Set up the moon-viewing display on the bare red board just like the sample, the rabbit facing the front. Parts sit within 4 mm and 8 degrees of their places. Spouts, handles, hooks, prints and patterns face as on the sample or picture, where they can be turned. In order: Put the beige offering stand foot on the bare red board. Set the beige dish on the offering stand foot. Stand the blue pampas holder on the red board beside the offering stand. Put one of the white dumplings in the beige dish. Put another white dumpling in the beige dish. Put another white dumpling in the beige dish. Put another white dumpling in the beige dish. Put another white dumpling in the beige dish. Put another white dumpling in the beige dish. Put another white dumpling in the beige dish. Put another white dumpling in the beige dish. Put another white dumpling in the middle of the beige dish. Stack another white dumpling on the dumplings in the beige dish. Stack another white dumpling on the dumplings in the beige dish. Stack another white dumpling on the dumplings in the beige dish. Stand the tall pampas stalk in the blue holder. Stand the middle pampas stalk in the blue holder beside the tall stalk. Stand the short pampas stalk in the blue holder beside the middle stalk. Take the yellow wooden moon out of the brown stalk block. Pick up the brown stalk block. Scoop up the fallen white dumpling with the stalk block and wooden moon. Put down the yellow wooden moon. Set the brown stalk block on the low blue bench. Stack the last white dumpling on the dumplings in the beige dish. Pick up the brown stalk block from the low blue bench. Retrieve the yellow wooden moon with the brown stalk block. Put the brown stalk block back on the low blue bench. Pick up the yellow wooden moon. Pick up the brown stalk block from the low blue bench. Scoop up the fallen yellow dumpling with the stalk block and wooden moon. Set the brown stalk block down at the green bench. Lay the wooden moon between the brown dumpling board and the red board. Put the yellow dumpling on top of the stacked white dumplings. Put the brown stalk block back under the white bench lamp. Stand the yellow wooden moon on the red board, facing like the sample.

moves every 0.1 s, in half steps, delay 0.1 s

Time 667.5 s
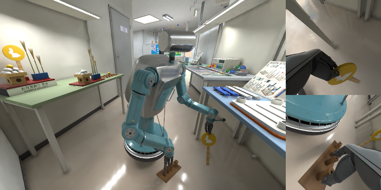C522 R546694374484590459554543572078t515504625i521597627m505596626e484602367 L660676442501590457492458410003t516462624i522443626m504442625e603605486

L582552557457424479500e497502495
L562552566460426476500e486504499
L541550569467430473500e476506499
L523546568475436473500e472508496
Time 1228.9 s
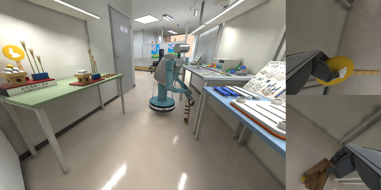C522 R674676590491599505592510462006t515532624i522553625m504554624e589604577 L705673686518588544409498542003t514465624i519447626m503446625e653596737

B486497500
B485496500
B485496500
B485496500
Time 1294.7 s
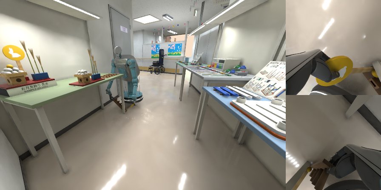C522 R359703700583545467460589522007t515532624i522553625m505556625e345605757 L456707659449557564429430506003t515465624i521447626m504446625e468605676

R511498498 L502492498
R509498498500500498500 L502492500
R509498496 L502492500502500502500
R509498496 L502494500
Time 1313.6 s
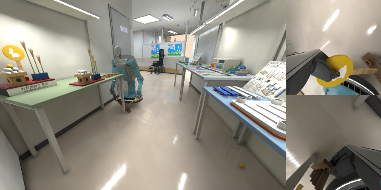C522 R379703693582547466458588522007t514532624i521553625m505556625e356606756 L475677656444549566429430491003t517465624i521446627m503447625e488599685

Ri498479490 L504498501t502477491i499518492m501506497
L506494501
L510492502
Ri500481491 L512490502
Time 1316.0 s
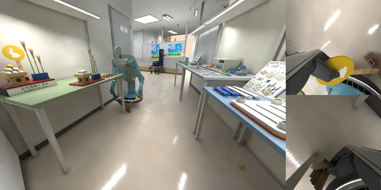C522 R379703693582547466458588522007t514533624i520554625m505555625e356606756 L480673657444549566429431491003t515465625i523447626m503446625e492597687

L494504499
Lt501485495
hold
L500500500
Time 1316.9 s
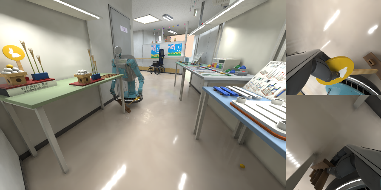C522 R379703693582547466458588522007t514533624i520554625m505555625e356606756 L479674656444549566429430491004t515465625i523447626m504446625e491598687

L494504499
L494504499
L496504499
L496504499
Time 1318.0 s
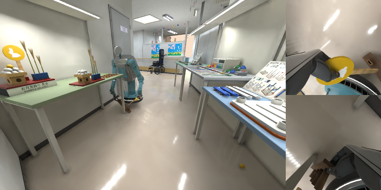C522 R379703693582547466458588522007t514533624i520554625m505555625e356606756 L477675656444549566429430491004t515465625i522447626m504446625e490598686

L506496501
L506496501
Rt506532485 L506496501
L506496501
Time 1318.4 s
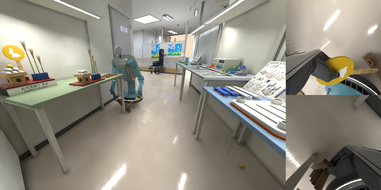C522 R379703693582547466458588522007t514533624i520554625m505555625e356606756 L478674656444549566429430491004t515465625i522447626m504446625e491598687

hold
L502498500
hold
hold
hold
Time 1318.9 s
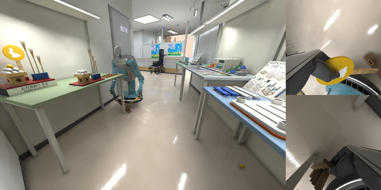C522 R379703693582547466458588522007t514533624i520554625m505555625e356606756 L479674656444549566429430491004t515465625i522447626m504446625e491598687

Lt502485495i498511496
L502498500
L504496501
L506496501
L506496501
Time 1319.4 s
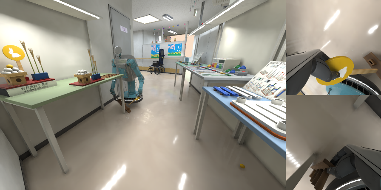C522 R379703693582547466458588522007t514533624i520554625m505555625e356606756 L480673656444549566429430491004t515465625i522447626m504446625e492598687

L506496501
L504496501
L504496501
L502498500
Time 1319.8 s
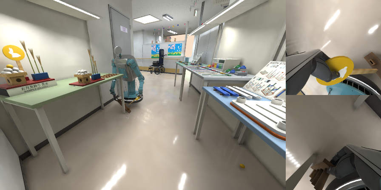C522 R379703693582547466458588522007t514533624i520554625m505555625e356606756 L481673657444549566429430491004t515465625i522447626m504446625e492597687

hold
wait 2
L498502500
L496504499
L494504499
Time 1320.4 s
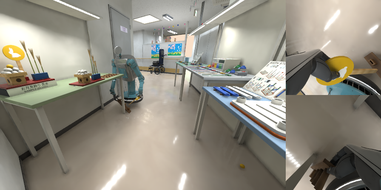C522 R379703693582547466458588522007t514533624i520554625m505555625e356606756 L481673657444549566429430491004t515465625i522447626m504446625e492597687

L494504499
L494504499
L494502499
hold
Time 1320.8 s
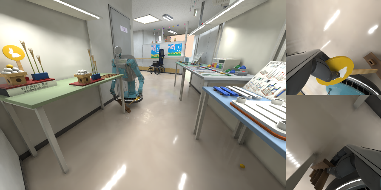C522 R379703693582547466458588522007t514533624i520554625m505555625e356606756 L479674656444549566429430491004t515465625i522447626m504446625e492598687

L498500500
hold
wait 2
L500502500
L498502500
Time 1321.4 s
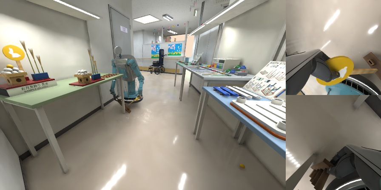C522 R379703693582547466458588522007t514533624i520554625m505555625e356606756 L479674656444549566429430491004t515465625i522447626m504446625e491598687

L496502499
L496504499
L494504499
L494504499
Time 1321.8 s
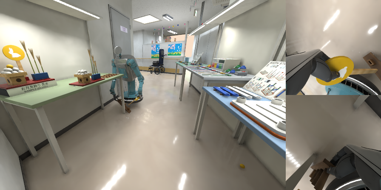C522 R379703693582547466458588522007t514533624i520554625m505555625e356606756 L478674656444549566429430491004t515465625i522447626m504446625e491598686

hold
L498502500
hold
L498500500
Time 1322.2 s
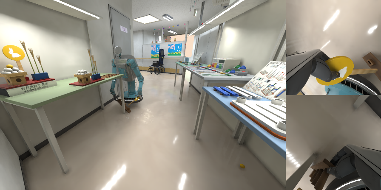C522 R379703693582547466458588522007t514533624i520554625m505555625e356606756 L477675656444549566429430491004t515465625i522447626m504446625e490598686

hold
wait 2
L502498498
L504496501t502485495i498512495
L506496501
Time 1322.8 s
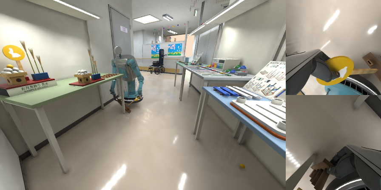C522 R379703693582547466458588522007t514533624i520554625m505555625e356606756 L478675656444549566429430491004t515465625i522447626m504446625e490598686

L506496501
Rt505532485 L506496501
L506496501
hold
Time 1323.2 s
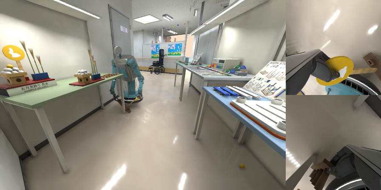C522 R379703693582547466458588522007t514533624i520554625m505555625e356606756 L479674656444549566429430491004t515466625i521447626m504446625e491598687

L502498500
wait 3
L502498500
hold
L504498501
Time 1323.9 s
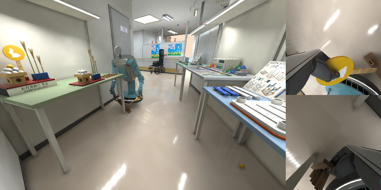C522 R379703693582547466458588522007t514533624i520554625m505555625e356606756 L479674656444549566429430491004t515466625i521447626m504446625e491598687

L506496501
L506494501
L506496501
L504496501
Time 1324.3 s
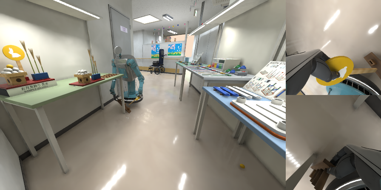C522 R379703693582547466458588522007t514533624i520554625m505555625e356606756 L480673657444549566429430491004t515466625i521447626m504446625e492597687

hold
L502498500
hold
hold
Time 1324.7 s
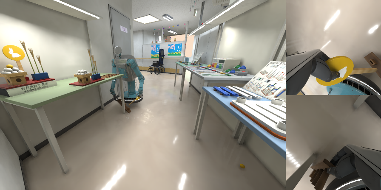C522 R379703693582547466458588522007t514533624i520554625m505555625e356606756 L481672657444549566429430491004t515466625i521447626m504446625e492597688

hold
L496500497498504500500
L493500495494510499500
L488500489491518496500
L482500488487526495500
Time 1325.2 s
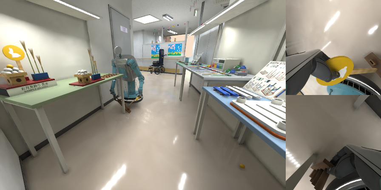C522 R379703693582547466458588522007t514533624i520554625m505555625e356606756 L480673656446551567428431495004t515466625i521447626m504446625e492597688

R497492504 L481500484483532494500
R492484509 L481498484483532493500
R489478512 L479498484483532493500
R487476512e482500531 L477500483481532494500
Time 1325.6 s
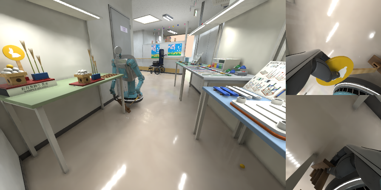C522 R379701694582547466458588522007t514532624i520554625m505555625e355607758 L477673653464561571426435518004t515466625i521447626m504446625e493597689

R487474512e480500531 L479500484481534494500
R489474512 L478500485483534494500
R489476514 L478500485483532493500
R487476512 L478500485483532493500
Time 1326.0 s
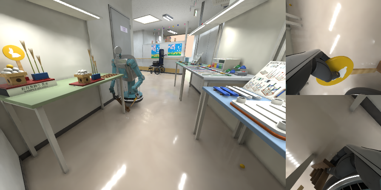C522 R376696696581547466458588522007t514532624i520554625m505555625e352606765 L473673650484571568431443544004t515466625i521447626m504446625e493597689

R490478510 L478500485481532494500
R492480511 L478500485481532494500
L478500487483532493500
L478500487483534493500
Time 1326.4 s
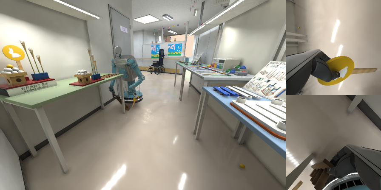C522 R374692699581547466458588522007t514532624i520554625m505555625e350606770 L470674646504580560441454566004t516466625i521447626m504446625e494596689

R500498500 L480500486483534494500
L480500488483532494500
L480502488481532492500t500484495m500504499
L480502488481534492500
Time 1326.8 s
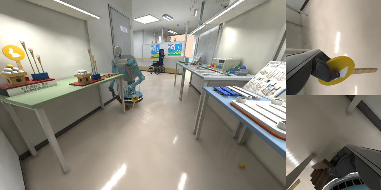C522 R374691699582547466458588522007t514532624i520554625m505555625e350606771 L466674643521586546458466584004t516466625i521447626m504446625e495596689

L480500488483534494500e508496491
L480500488483532494500e508496489
L482502488481532492500
L482502488481532492500
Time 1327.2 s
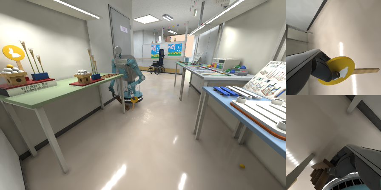C522 R374691699582547466458588522007t514532624i520554625m505555625e350606771 L462674639535590527479479596004t515466625i521447626m504446626e496595687

L482502488483532493500
L480502488483534494500
L482502490483532494500
L485502491485528495500
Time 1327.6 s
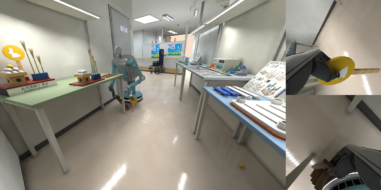C522 R374691699582547466458588522007t514532624i520554625m505555625e350606771 L458675636544590505502493600004t515466625i521447626m504446626e496595687

L489502492489522496500
L493502495493514496500
hold
hold
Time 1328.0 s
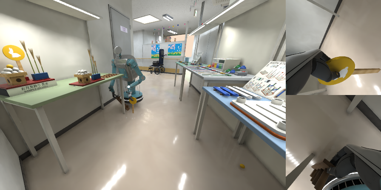C522 R374691699582547466458588522007t514532624i520554625m505555625e350606771 L456675633547588490518502598004t515466625i521447626m504446626e497595686

L500500502500500500500i499511496m501505497
hold
hold
B499500501
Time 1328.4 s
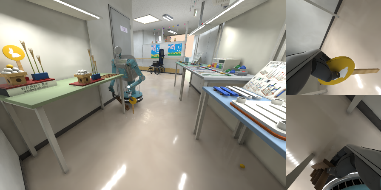C522 R374691699582547466458588522007t514532624i520554625m505555625e350606771 L456675633547587489519502598004t515466625i521447626m504446626e496595686

B491501506
B478502516
B464502527
B452502536
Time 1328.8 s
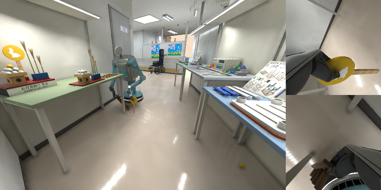C522 R378692701582547468458588521007t514532624i520554625m505555625e352606772 L462675637548587490517502599004t515466625i521447626m505446625e501595690

B445503541
B443503542
B446503540
B454502535
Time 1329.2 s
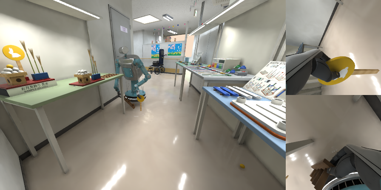C522 R401691711585547478455588516007t514532624i520554625m505555625e367606779 L492675658548588496505502600004t515466625i521447626m505446625e524595715

B466502527
B480501516
hold
hold
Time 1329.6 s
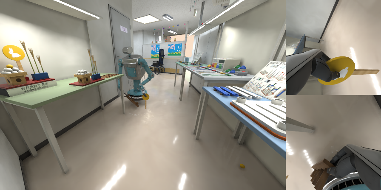C522 R416691720587547486454588512007t514532624i520554625m505555625e377606784 L511675674548588500497502600004t515466625i521447626m505446625e539595735

hold
hold
hold
R498498500498498500500
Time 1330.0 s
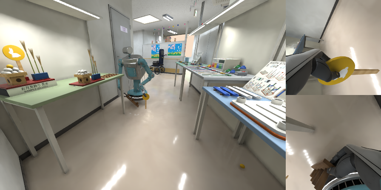C522 R416691719587547485454588512007t514532624i520554625m505555625e376606784 L511675674548587500497502600004t515466625i521447626m505446625e538595734

R494494499498496502500
R490490498497494504500
R485488495496490507500
R481484494494488511500
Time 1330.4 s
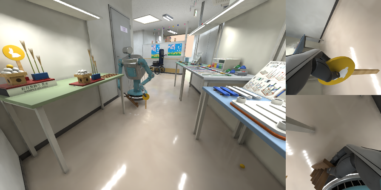C522 R415691719586549487452587509007t514532624i520554625m505555625e376606785 L511675674549587500497502600004t515466625i521447626m505446625e538595734

R479482494494486511500
R479482494494486511500
R479482494493484513500
R479482494493484513500
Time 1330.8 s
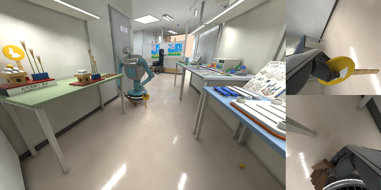C522 R410688718582557493443582501007t514533624i520554625m505555625e372605785 L511675674549587500497502600004t515466625i521447626m505446625e538595734

R479482494493486513500
R479482494493486513500
R481482494493484513500
R481482494494484511500
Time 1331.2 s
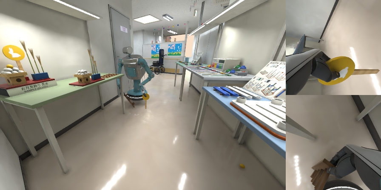C522 R405684717575566499435575490007t514533624i520554625m505555625e369604786 L511675674549587500497502600004t515466625i521447626m505446625e538595734

R479482494494486511500
R479482494493486513500
R479482494493484513500
R479484494493484513500
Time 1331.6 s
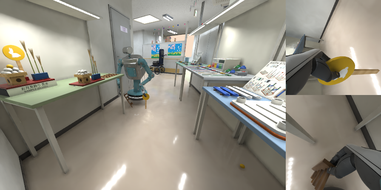C522 R401681716568573503429567479007t514533624i520554625m505555625e366603786 L511675674549587500497502600004t515466625i521447626m505446625e538595734

R479484494493486513500
R480482496493486513500
R478482496493486513500
R481482494493484513500
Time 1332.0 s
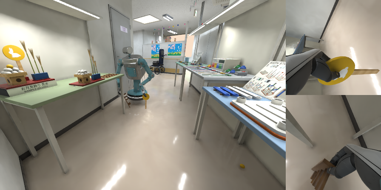C522 R396678715559580506425558467007t514533624i520554625m505555625e363602786 L511675674549587500497502600004t515466625i521447626m505446625e538595734

R479482494493484513500
R479482494493486513500
R481482494493486513500e482492498
R480484496493484515500e482492498
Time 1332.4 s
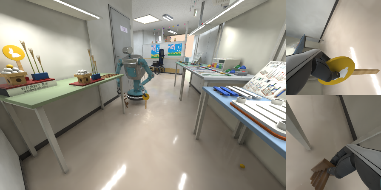C522 R391675714550586508424548456007t514533624i520554625m505555625e360601787 L511675674549587500497502600004t515466625i521447626m505446625e538595734

R478484496493484515500e484492499
R480482496493486513500e485492501
R479482494493486513500e484492501
R480484496495486513500e485492501
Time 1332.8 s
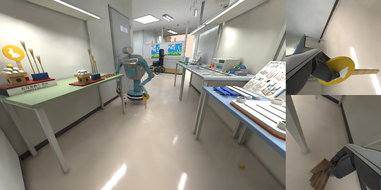C522 R387672713539592508425537445007t514533624i520554625m505555625e357599787 L511675674549587500497502600004t515466625i521447626m505446625e538595734

R480482496495486513500e485492501
R478482496493484515500e485492503
R479484494493484515500e485492503
R481484494493486515500e485490501
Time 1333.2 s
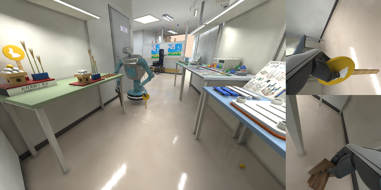C522 R382668712528596508428526436007t514533624i520554625m505556625e354597788 L511675674548587500497502600004t515466625i521447626m505446625e538595734

R480482496493486515500
R480482496493484515500
R480484496493484513500
R482486496495488513500
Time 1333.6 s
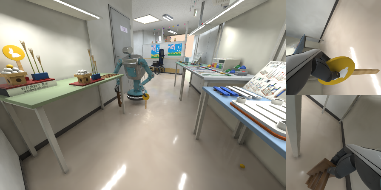C522 R377665711516599505433514427007t514534624i520554625m505556625e351595788 L511675674549587500497502600004t515466625i521447626m505446625e538595734

R484486497496490511500
R488490498496492507500
R494494499497494505500
R498496500
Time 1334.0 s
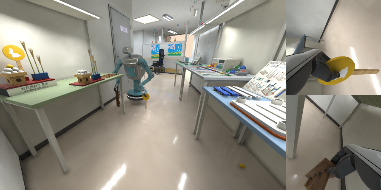C522 R373663710508600502438506421006t514534624i520554625m505556625e348594789 L511675674549587500497502600004t515466625i521447626m505446625e538595734

hold
hold
hold
hold
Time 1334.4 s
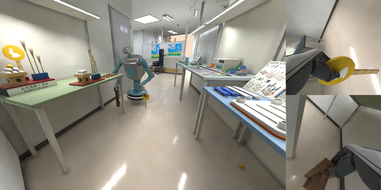C522 R373663710506600501439505421006t514534624i520554625m505556626e348594790 L511675674549587500497502600004t515466625i521447626m505446625e538595734

hold
R498498500
hold
hold
Rt506530487i500479490m500489494 Lt500484494i499510496m500504498
